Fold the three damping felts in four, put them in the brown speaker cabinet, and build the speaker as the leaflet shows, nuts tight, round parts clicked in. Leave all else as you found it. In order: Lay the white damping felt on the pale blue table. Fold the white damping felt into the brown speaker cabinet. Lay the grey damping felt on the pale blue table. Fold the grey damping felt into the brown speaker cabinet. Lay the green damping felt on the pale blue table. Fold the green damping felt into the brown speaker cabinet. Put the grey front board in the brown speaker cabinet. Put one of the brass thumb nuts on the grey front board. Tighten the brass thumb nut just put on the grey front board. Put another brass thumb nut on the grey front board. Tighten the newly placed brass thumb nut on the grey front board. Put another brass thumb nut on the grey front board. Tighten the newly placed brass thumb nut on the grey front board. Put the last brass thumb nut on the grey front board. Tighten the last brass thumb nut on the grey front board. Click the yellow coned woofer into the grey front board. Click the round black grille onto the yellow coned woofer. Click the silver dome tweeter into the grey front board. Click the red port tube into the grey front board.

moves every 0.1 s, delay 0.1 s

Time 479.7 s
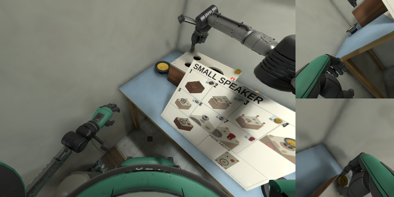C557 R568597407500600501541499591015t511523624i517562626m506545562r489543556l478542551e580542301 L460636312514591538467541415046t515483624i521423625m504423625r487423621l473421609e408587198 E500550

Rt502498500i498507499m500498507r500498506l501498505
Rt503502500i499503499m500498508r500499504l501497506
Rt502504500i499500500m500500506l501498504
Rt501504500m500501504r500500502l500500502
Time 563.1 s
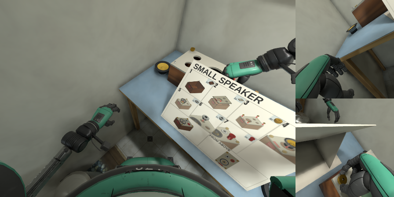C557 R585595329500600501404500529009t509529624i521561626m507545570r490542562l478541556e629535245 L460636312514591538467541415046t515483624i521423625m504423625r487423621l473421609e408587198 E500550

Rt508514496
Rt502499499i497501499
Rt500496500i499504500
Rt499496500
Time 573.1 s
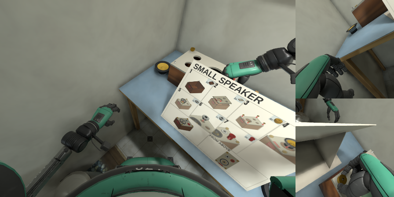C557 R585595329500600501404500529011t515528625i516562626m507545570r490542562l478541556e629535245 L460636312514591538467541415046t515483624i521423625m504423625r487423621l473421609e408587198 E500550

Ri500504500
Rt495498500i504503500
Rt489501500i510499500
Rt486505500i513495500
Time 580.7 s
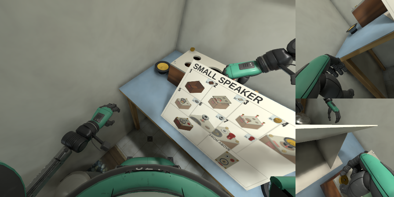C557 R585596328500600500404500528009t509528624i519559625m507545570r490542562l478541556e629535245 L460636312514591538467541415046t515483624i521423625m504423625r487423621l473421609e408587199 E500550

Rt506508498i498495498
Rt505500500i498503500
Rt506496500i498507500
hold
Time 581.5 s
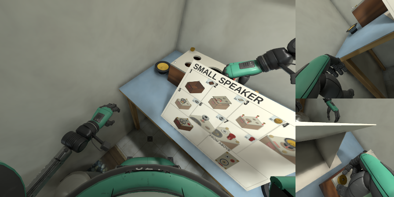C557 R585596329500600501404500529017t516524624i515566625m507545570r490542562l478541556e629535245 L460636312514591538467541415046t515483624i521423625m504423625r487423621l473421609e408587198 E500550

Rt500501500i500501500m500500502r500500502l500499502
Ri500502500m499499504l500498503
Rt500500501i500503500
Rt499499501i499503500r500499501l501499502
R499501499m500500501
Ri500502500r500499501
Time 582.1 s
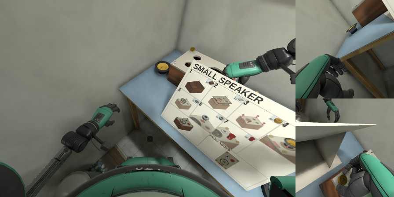C557 R585596329500600501404500529018t516524624i515569625m506544574r490542564l478539559e629535245 L460636312514591538467541415046t515483624i521423625m504423625r487423621l473421609e408587198 E500550

Ri500501500r500499501
R498501499
hold
R499501498
R499501499
R499502499
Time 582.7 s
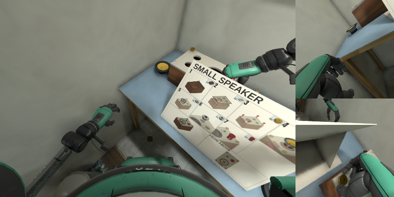C557 R585596329500600501404500529019t515523625i515570625m506544574r490540566l479539560e629535245 L460636312514591538467541415046t515483624i521423625m504423625r487423621l473421609e408587198 E500550

hold
hold
hold
R499502499
hold
R499500499
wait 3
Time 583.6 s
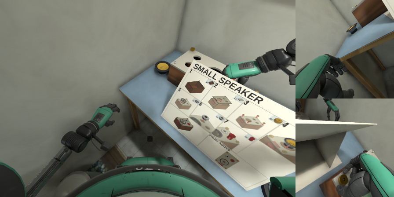C557 R585596329500600501404500529019t515523625i515570625m506544574r490540566l479539560e629535245 L460636312514591538467541415046t515483624i521423625m504423625r487423621l473421609e408587198 E500550

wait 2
Rt500504500i500498500
Rt500506500i500495500
Rt500506500
Rt500501500i500495500
Ri500495500
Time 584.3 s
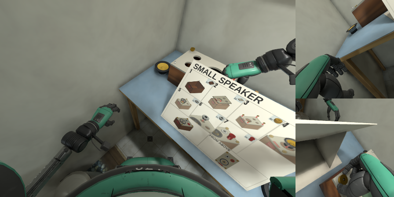C557 R585596329500600501404500529014t515527625i515567625m506544574r490540566l479539560e629535245 L460636312514591538467541415046t515483624i521423625m504423625r487423621l473421609e408587198 E500550

Ri500495500
Ri500494500
Rt500504499i500498499
R499502499t501509498i501494498m500500499r500500499l500500499
Rt501514496i502489496m500500497r500500497l500500497
Rt501515496i502487496l501500497
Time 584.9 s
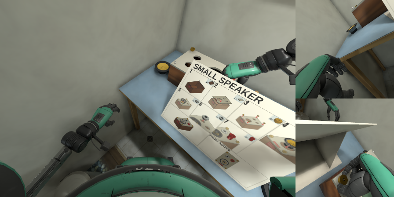C557 R585596329500600501404500529012t515527625i515562625m506544574r490540565l479539559e629535245 L460636312514591538467541415046t515483624i521423625m504423625r487423621l473421609e408587198 E500550

R499502499m500500497r500500497
Rm500500497r500500497l501501497
Rm500500497
Rm500500497r500500497l500500498
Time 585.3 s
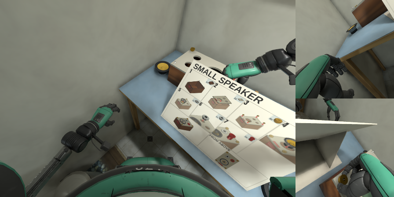C557 R585596329500600501404500529011t515528624i515562625m506544570r490540561l479539555e629535245 L460636312514591538467541415046t515483624i521423625m504423625r487423621l473421609e408587198 E500550

Rm500500497r500500497l500500498
hold
Rm500500497r499501498l500501498
hold
Rm500500497l500501499
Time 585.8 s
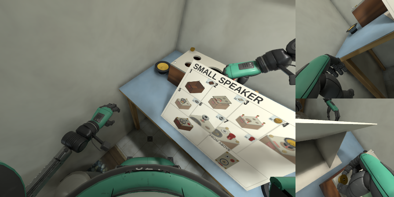C557 R585596329500600501404500529011t515528624i515562625m506544566r490540558l479540553e629535245 L460636312514591538467541415046t515483624i521423625m504423625r487423621l473421609e408587198 E500550

Rr500501499l500501499
hold
hold
Rm500501499r500502499
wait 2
R499502499500503500500
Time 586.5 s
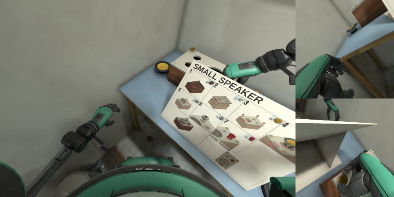C557 R585596329500600501404500529011t515528624i515562625m506545563r490543556l478541551e629535245 L460636312514591538467541415046t515483624i521423625m504423625r487423621l473421609e408587198 E500550

R499502499500509500500
R499502499500514499500
R499502499500516499500
R499502499500517500500
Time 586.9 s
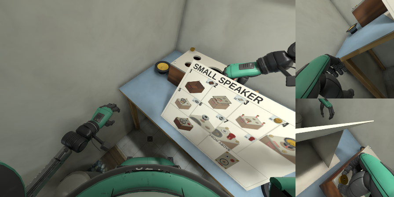C557 R585596329500600501409500541011t512528624i516561625m506545563r490543556l478541551e630535243 L460636312514591538467541415046t515483624i521423625m504423625r487423621l473421609e408587198 E500550

R499502500500517500500t505514496l500501500
R499502500500517500500
R499502499500517499500t507515497i501489497
R500502499500517499500
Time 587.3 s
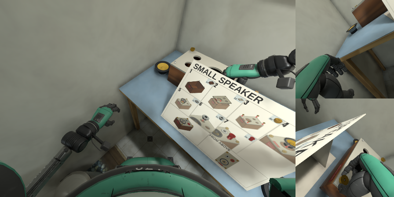C557 R585596329500600500421500561010t513528624i516561625m506545562r490543556l478542551e630535238 L460636312514591538467541415046t515483624i521423625m504423625r487423621l473421609e408587198 E500550

R501502500500517500500
R500502499501517500500
R500502499501517499500
R500502500500517499500
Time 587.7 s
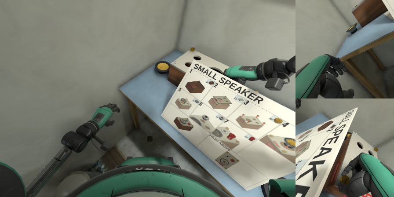C557 R584596328500600501437499578009t513529624i516560625m506545562r490543556l478542551e631534234 L460636312514591538467541415046t515483624i521423625m504423625r487423621l473421609e408587198 E500550

R500502501500517500500
R500502500500518500500t501509497
R500502500500518499500t499508497
R500502500500517499500i501492497
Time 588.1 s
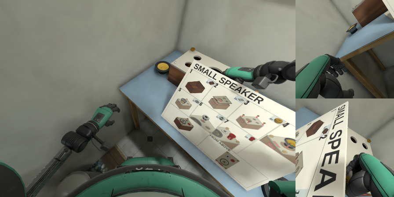C557 R584597328500600500457500590003t518534623i516558625m506545562r490543556l478542551e631534232 L460636312515591538467541415046t515483624i521423625m504423625r487423621l473421609e408587198 E500550

R501502499500517499500
R501502499500514500500t499510497i501491497
R501502499500508500500
hold
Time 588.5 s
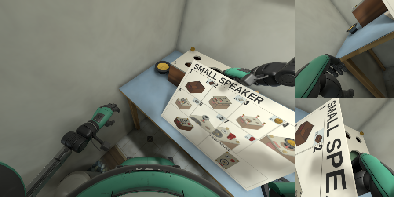C557 R583597328499600500475500597001t517535623i516557624m506545562r490543556l478542551e631534232 L460636312515591538467541415046t515483624i521423625m504423625r487423621l473421609e408587198 E500550

R502502499500501499500i501491497
hold
Rt499506498
R502502499500507500500
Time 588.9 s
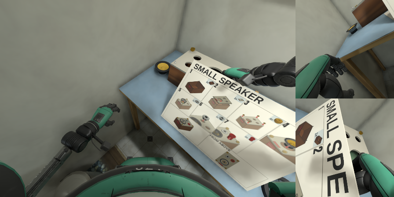C557 R583597328500600501476499597000t517538622i516556624m506545562r490543556l478542551e631534232 L460636312515591538467541415046t515483624i521423625m504423625r487423621l473421609e408587198 E500550

R501503499500519500500
R500503499500528499500
R499503499500532499500t499505499
R500502500500532500500i501493498
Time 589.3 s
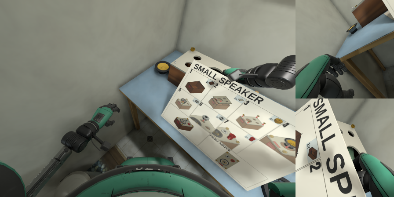C557 R582597328500600501503499600000t517540621i517554623m506545562r490543556l478542551e631534235 L460636312514591538467541415046t515483624i521423625m504423625r487423621l473421609e408587198 E500550

R500502500500531500500
R499503500500529499500t500504499i501494498
R499503500500528499500i501494498
R499503500500529500500t500505498
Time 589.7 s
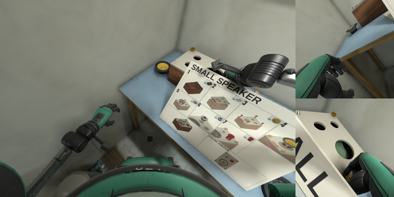C557 R581597329500600501543499590000t516540622i517552623m506545562r490543556l478542551e630536244 L460636312514591538467541415046t515483624i521423625m504423625r487423621l473421609e408587198 E500550

R500502500500531500500
R499500499500494500500t500506498
hold
Ri501494498
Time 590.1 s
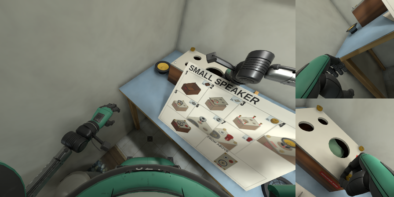C557 R581597329499600500554500584000t516540622i517551623m506545562r490543556l478542551e628538251 L460636312515591538467541415046t515483624i521423625m504423625r487423621l473421609e408587197 E500550

hold
R499501499
R498500499
R499500499t499500500i500500499m500499503r500498502l501499502
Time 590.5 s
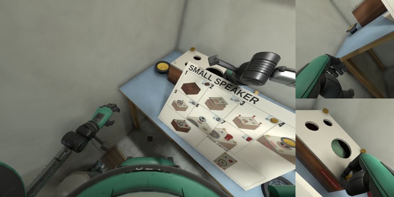C557 R581597329499600501552500586000t516541622i517551623m506545562r490543556l478542551e629537248 L460636312514591538467541415046t515483624i521423625m504423625r487423621l473421609e408587198 E500550

Rt499491501i498510501m500497505r500496504l501499503
Rt499485502i498516502m500500507r500499506l501498507
Ri498516502m500500505r500499505l501498506
Ri498513501m500500503
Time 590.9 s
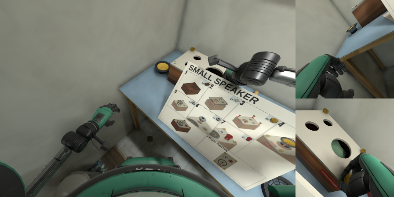C557 R581597329499600501552500586008t515530624i516562624m507544569r490541561l479540556e629537248 L460636312514591538467541415046t515483624i521423625m504423625r487423621l473421609e408587198 E500550

Ri499510501m500500502r500500502l500500502
Ri499507501m500500502r500500502l500500501
Rm500500502r500500502l500500501
Rm500500502r500500502
Ri499501500m500500502
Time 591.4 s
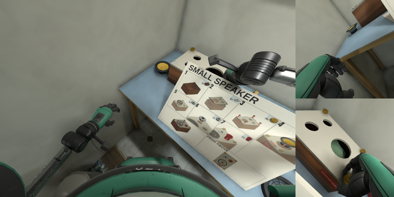C557 R581597329499600501552499586018t515525624i515572625m507544572r490540565l479539559e629537248 L460636312514591538467541415046t515483624i521423625m504423625r487423621l473421609e408587198 E500550

hold
Ri499500500
Ri500499500
Ri500498500
R499501499
Ri500497500
hold
Ri501497500
Ri501497500
R498501499i501497500
R499501499500492500500i500497500
R500501500500481500500i500497500
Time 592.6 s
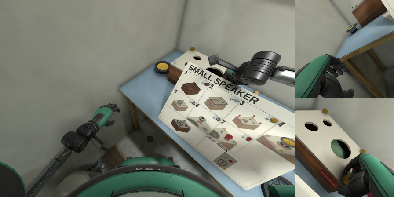C557 R581597330499600501552499586016t515525624i515569626m507543574r490540566l479539559e629537248 L460636312514591538467541415046t515483624i521423625m504423625r487423621l473421609e408587198 E500550

R501501500499473500500
R501502500499470500500
R501502501500469500500
R500501501500468501500
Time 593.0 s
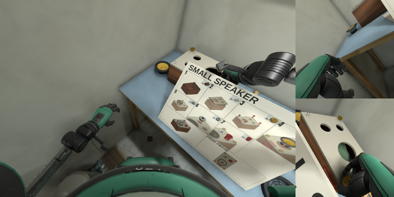C557 R582597330500600500521500598015t515525624i515567626m507543574r490540566l479539559e630535241 L460636312514591538467541415046t515483624i521423625m504423625r487423621l473421609e408587198 E500550

R500501501500468501500
R500501501500472500500i500501500
R500501500500476500500i500502500
R500501500500478500500t498501500
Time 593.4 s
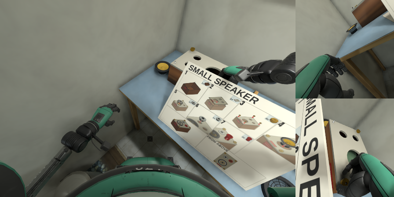C557 R583596330499600500478500598016t517524624i515566626m507544574r490540566l479539559e631534235 L460636312514591538467541415046t515483624i521423625m504423625r487423621l473421609e408587198 E500550

R500501501500479500500t497501500
R500501502500486500500i500501500
R500501501500494500500t495503500
R499501499500501500500t494504499i500502500
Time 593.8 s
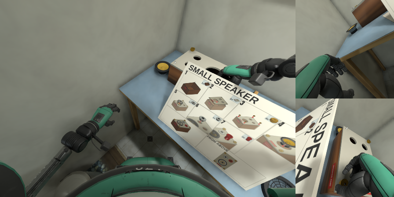C557 R583596331499600500454500589018t518523625i515567625m507544574r490540566l479539559e631534236 L460636312514591538467541415046t515483624i521423625m504423625r487423621l473421609e408587198 E500550

Rt493505499
Rt493504499
Rt493504499
Ri499500500
R500501501500501500500t493505498
R500500501500507500500t493505498
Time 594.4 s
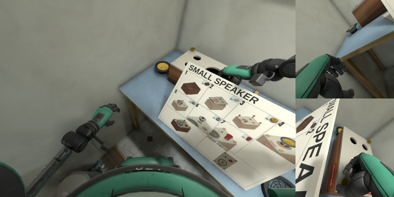C557 R582596330499600500453500589017t517524625i515569625m507544574r490540566l479539559e631534235 L460636312514591538467541415046t515483624i521423625m504423625r487423621l473421609e408587198 E500550

R500500502500515499500t493505498i500499500
R500500502501520499500
R500500501501521500500
R500500501500521500500t495506499
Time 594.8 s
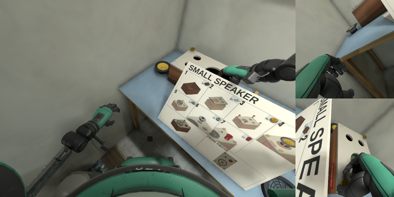C557 R582596330499600500469500595017t514524624i515568625m507544574r490540566l479539559e631534235 L460636312514591538467541415046t515483624i521423625m504423625r487423621l473421609e408587198 E500550

R500500501500520499500t497506499
R499500501501514499500
Rt500506499
Ri500501500
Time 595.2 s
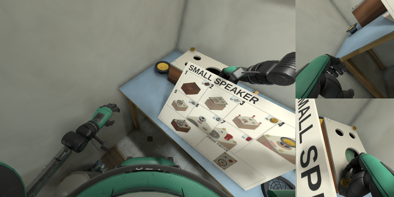C557 R582597330499600501494499600016t511525624i515568625m507544574r490540566l479539559e631534236 L460636312514591538467541415046t515483624i521423625m504423625r487423621l473421609e408587198 E500550

Rt502506499
Rt503504500i500498500
Rt504501500i500496500
Ri500496500
R499500500t502501500i500495500
Ri500495500
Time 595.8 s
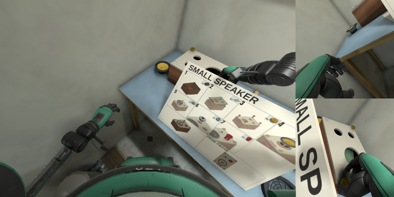C557 R582597330499600501495499600015t514524624i515565625m507544574r490540566l479539559e630534236 L460636312514591538467541415046t515483624i521423625m504423625r487423621l473421609e408587198 E500550

Ri500495500
R499500499499500500500i501495500
Ri501495500
R498500499500500500500i501495500
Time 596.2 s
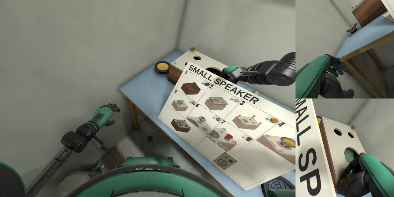C557 R583596330499600500495500600012t515524625i516559626m507544574r490540566l479539559e630534236 L460636312514591538467541415046t515483624i521423625m504423625r487423621l473421609e408587198 E500550

Ri500495500
Ri500495500
Rt500505499i500497499
R499501499t500510498i501494497m500500498r500500499l500500499
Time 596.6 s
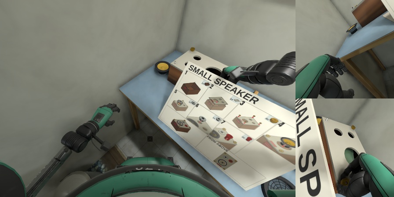C557 R582596330499600500495500600009t515525625i516554626m507544574r490540566l479539559e630534236 L460636312514591538467541415046t515483624i521423625m504423625r487423621l473421609e408587198 E500550

R499502499t500508498m500500497r500500497l500500497
Rt500507499i501496498m500500497
R500503499t500507499i501498498m500500497r500500497l501500497
Rt500507498i500499498m500500497r500500497l501501498
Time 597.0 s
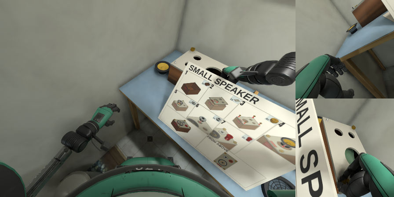C557 R582597330499600500495500600000t516530624i518546624m507544571r490540563l478539557e631534236 L460636312514591538467541415046t515483624i521423625m504423625r487423621l473421609e408587198 E500550

R500503500t500508498i500499498m500500497l501501498
R500503500t500508498i501497498m500500497r500500497l500500498
R500503500t500509498i501496498m500500497l500500498
R500503499m500500497r500501497l500500498
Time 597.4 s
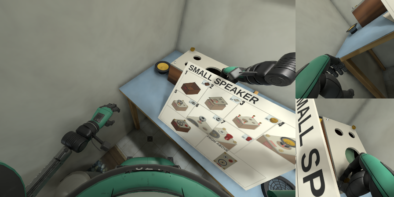C557 R582597330499600500495500600000t516532623i518546623m507544567r490540560l479540554e631534237 L460636312514591538467541415046t515483624i521423625m504423625r487423621l473421609e408587198 E500550

Rt500510497i501494498m500500497l500501498
R499502500m500501498
Rm500501498r499501499l500501499
R499502500t500509498r499501499l500501499
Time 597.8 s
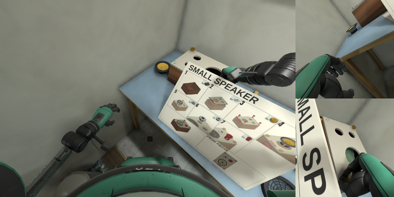C557 R582597330499600500495500600000t517535623i519542622m507544564r491541557l479541552e631534237 L460636312514591538467541415046t515483624i521423625m504423625r487423621l473421609e408587198 E500550

Ri500497499
R500503499r500501499
Rt499498501i498508503m500499509r500499507l501498506
R500502500t499503500i499504501m500499511r500498509l501497508
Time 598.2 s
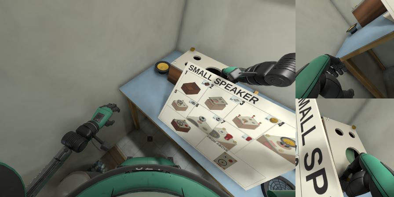C557 R582597330499600500495499600000t517536623i519542622m507545563r490542556l478542551e631534236 L460636312514591538467541415046t515483624i521423625m504423625r487423621l473421609e408587198 E500550

R499502500t499507498i500498499m500500506r500499505l501499504
R499503499t500511497i501492497m500500497r500501498l500501498
Rm500500497r500500497l501500497
Rt500511497i501492497m500500497r500500497l500500498
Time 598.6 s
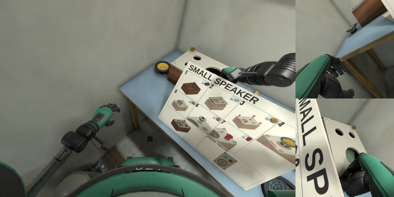C557 R582597330499600500495499600000t516536623i518546624m507544569r490541561l479540555e631534236 L460636312514591538467541415046t515483624i521423625m504423625r487423621l473421609e408587198 E500550

R500503500t500513496i502489495m500500497r500501497l500501498
Rr500501497l500501498
Rm500500497r500501497l500501498
Rm500501497l500501498
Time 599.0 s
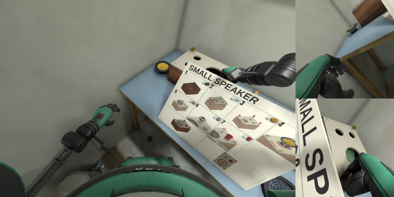C557 R582597330499600500495499600000t516536624i518546624m507544566r490542558l478541553e631534236 L460636312514591538467541415046t515483624i521423625m504423625r487423621l473421609e408587198 E500550

R499501500t500512497i500492496m500500499l500500499
Rt500503499i499504500m500499503r500499502l500500501
Rt499492500i498518502m500500506r500499504l501498506
Rt500487500i498523501m500500506r500499508l500499504
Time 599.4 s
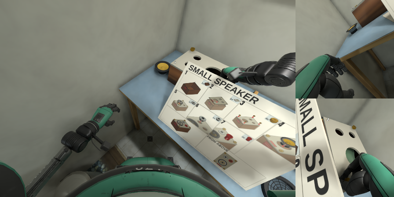C557 R582597330499600500495500600000t516536624i517549624m507543566r490541558l478541553e630534236 L460636312514591538467541415046t515483624i521423625m504423625r487423621l473421609e408587198 E500550

Rt499486500i498520501m499500506r500499506
Rt499492500i498516500m499500505r500500504l500500502
Rt500498500i499511500m500500502r500500502
Rm500500502
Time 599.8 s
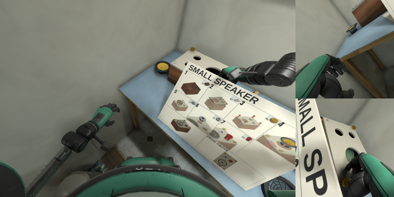C557 R582597330499600501495499600020t515522624i515571625m506544573r490540565l478540557e630534236 L460636312514591538467541415046t515483624i521423625m504423625r487423621l473421609e408587198 E500550

Rm500500501l500500502
R499501499i499502501
hold
Ri500500501l501499501
Ri500499501
Ri500498500
Ri500498500
Ri500497500
hold
Ri500496500
hold
Ri500496499
Ri500496499
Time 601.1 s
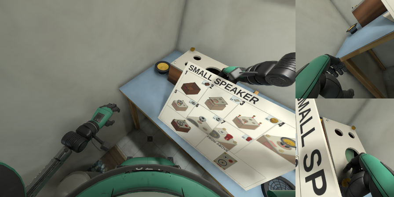C557 R582596330499600501495499600021t515523624i515573626m506543574r490540566l479539560e631534236 L460636312514591538467541415046t515483624i521423625m504423625r487423621l473421609e408587198 E500550

Ri500496499
Ri500497500
R498500498t500496500i500502500
R499495498500499500500
R499491499500497500500i500503500
R499487500500494500500
R500489499500491500500i500502500
